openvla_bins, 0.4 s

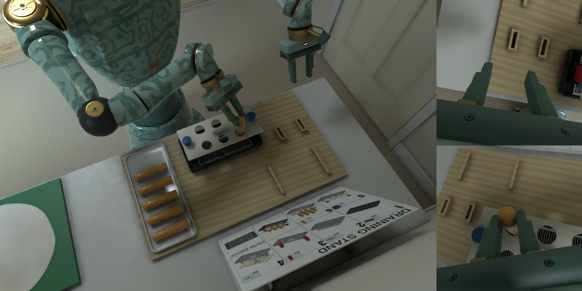R 61 -77 864, 54 73 43, -67 68 -31, 21. L 257 -216 916, 20 77 61, -92 36 -16, 44. Base. Camera 912, -3 -45 -89

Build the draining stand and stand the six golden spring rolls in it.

128 141 152 128 128 128 45 128 128 128 128 128 128 103 128 128 128
